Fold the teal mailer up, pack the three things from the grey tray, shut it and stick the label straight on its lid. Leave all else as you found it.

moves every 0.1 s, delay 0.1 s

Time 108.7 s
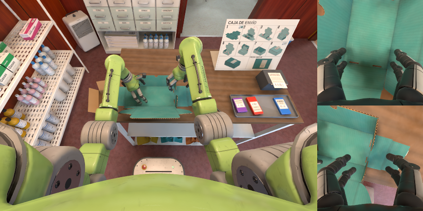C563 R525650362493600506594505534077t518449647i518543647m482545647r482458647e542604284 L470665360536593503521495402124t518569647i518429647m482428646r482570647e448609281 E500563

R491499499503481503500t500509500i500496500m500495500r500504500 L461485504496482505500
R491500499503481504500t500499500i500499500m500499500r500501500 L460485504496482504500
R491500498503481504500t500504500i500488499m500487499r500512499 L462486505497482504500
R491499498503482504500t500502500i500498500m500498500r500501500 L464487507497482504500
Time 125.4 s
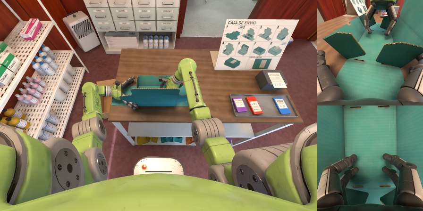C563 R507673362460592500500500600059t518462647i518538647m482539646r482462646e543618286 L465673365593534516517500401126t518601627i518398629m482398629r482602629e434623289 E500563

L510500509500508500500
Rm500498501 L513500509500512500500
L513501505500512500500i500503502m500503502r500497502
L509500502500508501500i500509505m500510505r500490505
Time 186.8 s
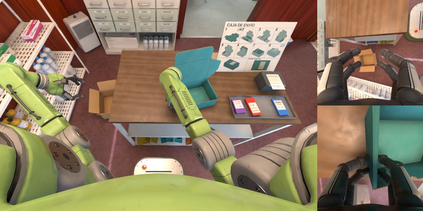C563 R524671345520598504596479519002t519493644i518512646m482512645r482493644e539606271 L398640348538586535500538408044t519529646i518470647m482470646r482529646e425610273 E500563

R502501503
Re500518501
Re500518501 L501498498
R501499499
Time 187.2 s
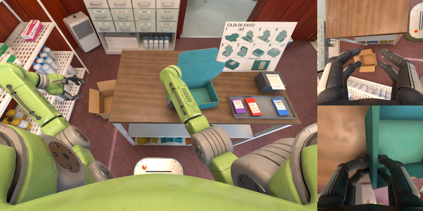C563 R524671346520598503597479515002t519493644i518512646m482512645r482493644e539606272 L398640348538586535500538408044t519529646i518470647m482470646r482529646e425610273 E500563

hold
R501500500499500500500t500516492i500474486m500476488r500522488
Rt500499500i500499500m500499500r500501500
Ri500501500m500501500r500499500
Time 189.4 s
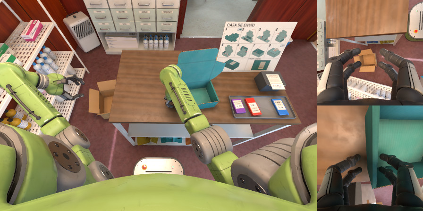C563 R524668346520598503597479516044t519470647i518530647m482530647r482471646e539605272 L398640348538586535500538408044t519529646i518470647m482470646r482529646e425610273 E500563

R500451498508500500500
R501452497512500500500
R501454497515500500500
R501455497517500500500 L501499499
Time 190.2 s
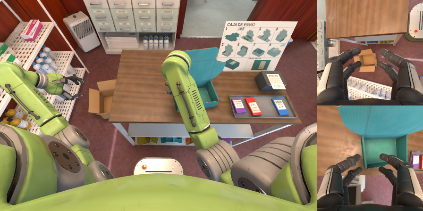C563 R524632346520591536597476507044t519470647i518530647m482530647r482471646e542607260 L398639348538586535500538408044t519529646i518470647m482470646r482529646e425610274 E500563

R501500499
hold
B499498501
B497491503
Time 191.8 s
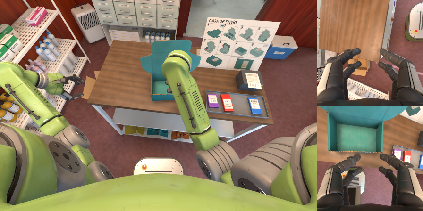C563 R524632346520591536597476508044t519470647i518530647m482530647r482471646e545607260 L398639348538586535500538408044t519529646i518470647m482470646r482529646e428610272 E500563

B479445518
B482451516
B484459513
B488468510
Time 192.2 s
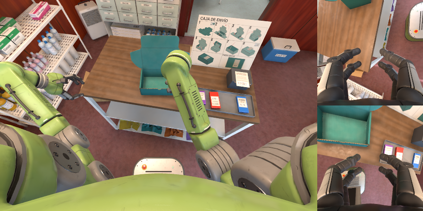C563 R524632347519591536597476508044t519470647i518530647m482530647r482471646e543607260 L397639348537586536500538408044t519529646i518470647m482470646r482529646e426610273 E500563

B491478507
B495488504
hold
hold
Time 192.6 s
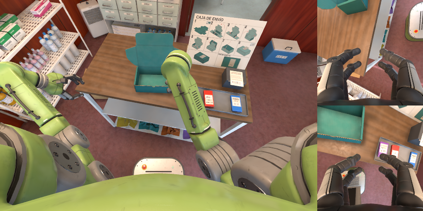C563 R523632347519591536597477508044t519470647i518530647m482530647r482471646e541607261 L397638348537586536500538408044t519529646i518470647m482470646r482529646e424610274 E500563

hold
hold
hold
hold
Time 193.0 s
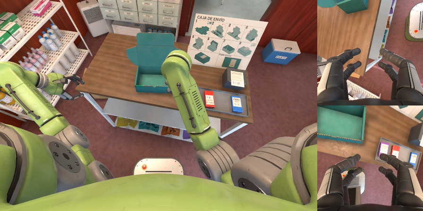C563 R524632346520591536597476508044t519470647i518530647m482530647r482471646e543607260 L398639348538586535500538408044t519529646i518470647m482470646r482529646e426610273 E500563

R502501499 L502500499
R500507499e500508501 L500507499e500508501
R500516499e500516501 L500515499e500516501
R500523499e500522500 L500523499e500522500
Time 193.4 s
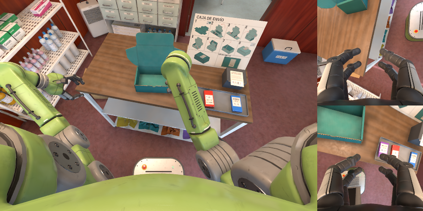C563 R524632346520591536597476508044t519470647i518530647m482530647r482471646e542609260 L398639348538586535500538408044t519529646i518470647m482470646r482529646e425611274 E500563

R501527500e501524499 L501527500e501525500
R501526499e500525499 L501526499e500525500
R501524499e500524500 L502522499e500524500
R501521499e500523501 L501520499e500523500
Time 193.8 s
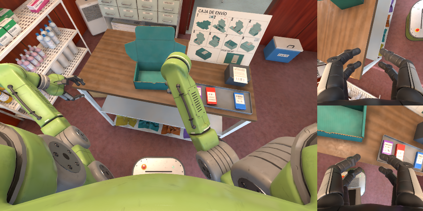C563 R524633346520591536597476508044t519470647i518530647m482530647r482471646e542609260 L398641348538586535500538408044t519529646i518470647m482470646r482529646e425612273 E500563

R501522499e500523500 L501522499e500523500
R501522499e500523500 L500522499e500523500
R501519499e500521501 L501519499e499521501
R501512499e499516502 L501511499e499515501
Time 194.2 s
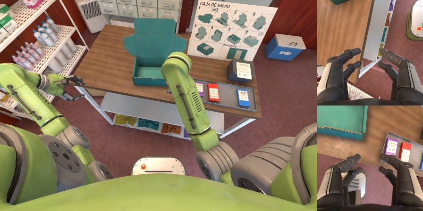C563 R524633346520591536597476508044t519470647i518530647m482530647r482471646e542609260 L398641348538586535500538408044t519529646i518470647m482470646r482529646e425612273 E500563

L501503499
hold
hold
hold
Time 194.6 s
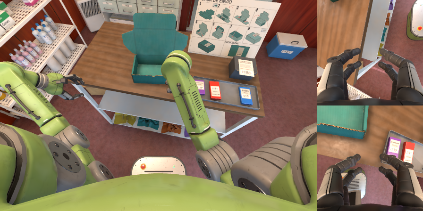C563 R524632346520591536597476508044t519470647i518530647m482530647r482471646e542607260 L398639348538586535500538408044t519529646i518470647m482470646r482529646e425610273 E500563

hold
R510501501497486497500t500495500i500504500m500505500r500495501e501510503 Le500499500
R520502502493472494500t500489500i500510500m500511500r500489501
R525502503492465492500i500510500
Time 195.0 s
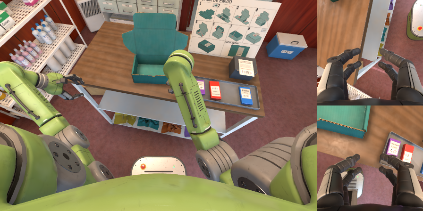C563 R528632347517592535593473527053t519465647i518534647m482534647r482466647e543609261 L398638348538586535500538408044t519529646i518470647m482470646r482529646e425609273 E500563

R526501503492464492500t500494500r500493500
R525502503492464492500
R524503504492465492500
R524503504492465492500
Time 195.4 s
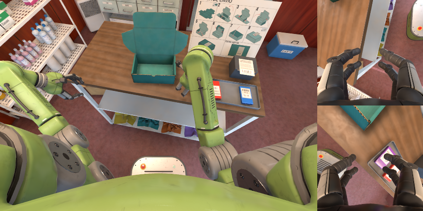C563 R537633349510594531564470571065t519459647i518541647m482540647r482459647e545610263 L398638348538586535500538408044t519529646i518470647m482470646r482529646e425609273 E500563

R524502504492464492500
R525502503492464492500
R525502503492465492500
R524502504493465492500
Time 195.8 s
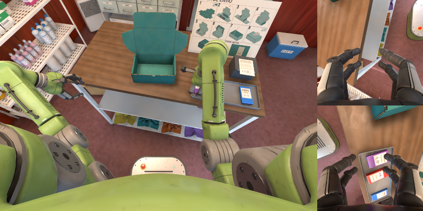C563 R547634350506597524517475595065t519459647i518541647m482540647r482459647e547610267 L398638348538586535500538408044t519529646i518470647m482470646r482529646e425609273 E500563

R524502504494464493500
R524502503495464494500
R525502503496464495500
R525503503496463495500e508498510
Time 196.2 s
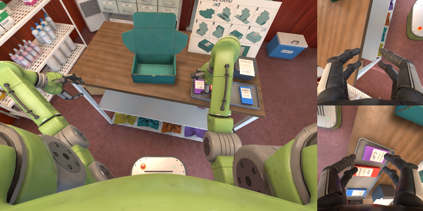C563 R557635352503598519466483592065t519459647i518541647m482540647r482459647e550610272 L398638348538586535500538408044t519529646i518470647m482470646r482529646e425609273 E500563

R525502504497463495500e508496509
R524502504497463495500e508495509
R524502503497464495500e508496511
R524502503497463495500e508493510 Le500501500
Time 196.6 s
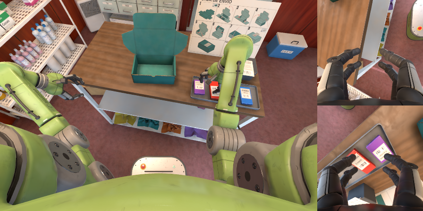C563 R567637354501599515423491563065t519459647i518541647m482540647r482459647e553609276 L398639348538586535500538408044t519529646i518470647m482470646r482529646e425609273 E500563

R525502503497463495500e508492510 Le500502501
R524501504497463494500e508492510 Le499502501
R522502503497466495500
R514501502498478497500
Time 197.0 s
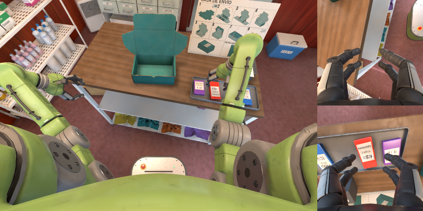C563 R576639355501599511401499517065t519459647i518541647m482540647r482459647e557607280 L398640348538586535500538408044t519529646i518470647m482470646r482529646e425611273 E500563

hold
R501499499
hold
hold
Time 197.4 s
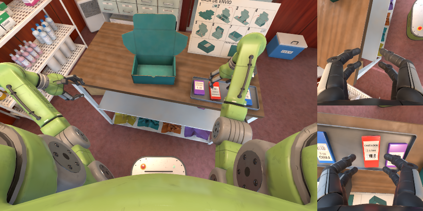C563 R578639355501600510400500509065t519459647i518541647m482540647r482459647e557607281 L398640348538586535500538408044t519529646i518470647m482470646r482529646e425611273 E500563

hold
hold
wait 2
R498513499e498506497
R498526500e497513495
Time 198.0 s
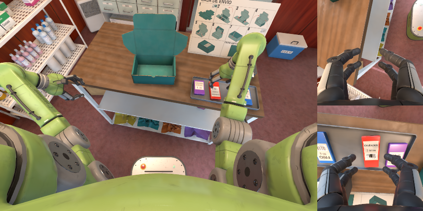C563 R577640355501599510400500509065t519459647i518541647m482540647r482459647e557608281 L398640348538586535500538408044t519529646i518470647m482470646r482529646e425611273 E500563

R498531500500499500500
R499526500
R499521499
R500517498
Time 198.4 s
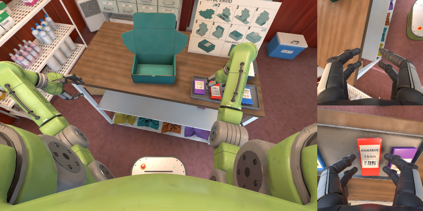C563 R577651356501600510400500509065t519459647i518541647m482540647r482459647e556613279 L398639348538586535500538408044t519529646i518470647m482470646r482529646e425610273 E500563

R500509499
hold
hold
R501502499t500503500i500497501m500497500r500503500
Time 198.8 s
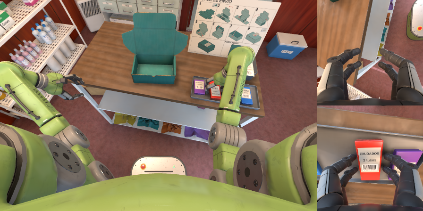C563 R577653356501599510400500508065t519459647i518540646m482540647r482459647e556614279 L398639348538586535500538408044t519529646i518470647m482470646r482529646e425610274 E500563

Rt500505500i500495501m500495500r500505500
Rt500505500
Rt500505500i500495500m500495500r500505500
Rt500505500i500495500m500495500r500505500
Rt500505500m500495500r500505500
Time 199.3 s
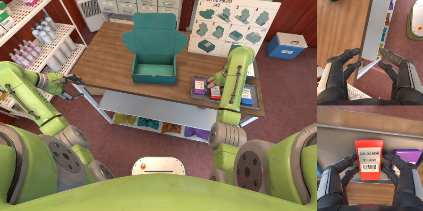C563 R577653356500599510400500509058t519465647i518539647m482535647r482465647e557614279 L398639348538586535500538408044t519529646i518470647m482470646r482529646e425610274 E500563

Rt500505500i500495500m500499500r500501500
Rt500500499i500495500
Ri500495500m500499499
Ri500495500
hold
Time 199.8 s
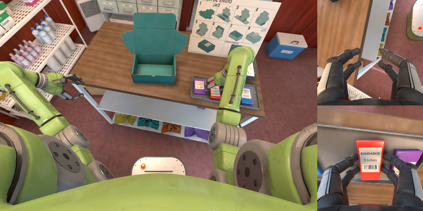C563 R577653356500599510400500509054t519466646i518536646m482535646r482465647e557614279 L398639348538586535500538408044t519529646i518470647m482470646r482529646e425610274 E500563

hold
Rt500500501i500495500m500499500
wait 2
Rt500504499i500495499m500494499r500507498
Rt500511497i500485497m500484497r500517496
Rt500518496i500475494m500475494r500526493
Rt500517496i500474494m500474493r500526493
Rm500474493
hold
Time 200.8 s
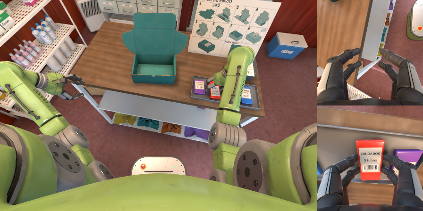C563 R577653356501599510400500509049t519469646i518534646m482533646r482468646e556614279 L398639348538586535500538408044t519529646i518470647m482470646r482529646e425610273 E500563

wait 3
R501498498
R501482498
R501463499
R500451500
R500450499
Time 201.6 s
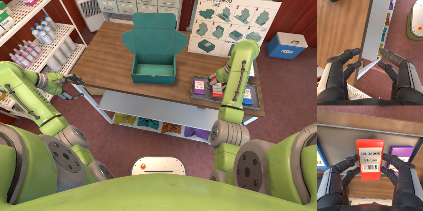C563 R577641356501599510400500509049t519468646i518534646m482533646r482468646e556607280 L398639348538586535500538408044t519529646i518470647m482470646r482529646e425610273 E500563

R500450499
R501454499e502471509
R501470499500500500500e502483507
Re501494504
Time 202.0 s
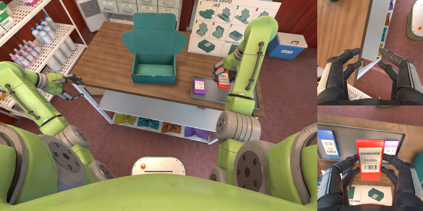C563 R577624356501599511400500509049t519468646i518534646m482533646r482468646e557596283 L398639348538586535500538408044t519529646i518470647m482470646r482529646e425610273 E500563

R500499499
hold
R497499501
R482499511
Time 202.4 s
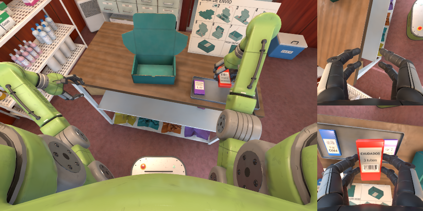C563 R576624356501599510400500509049t519468646i518534646m482533646r482468646e557596283 L398639348538586535500538408044t519529646i518470647m482470646r482529646e425610273 E500563

R464499521500499500500
R454499527500498500500
R452499528
R451498526501499500500
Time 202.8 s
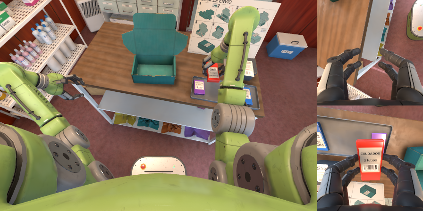C563 R560624366501600510400500507049t519468646i518534646m482533646r482468646e552594290 L398639348538586535500538408044t519529646i518470647m482470646r482529646e425610273 E500563

R450498523501499500500
R448499519
R447499515501499501500
R447500511
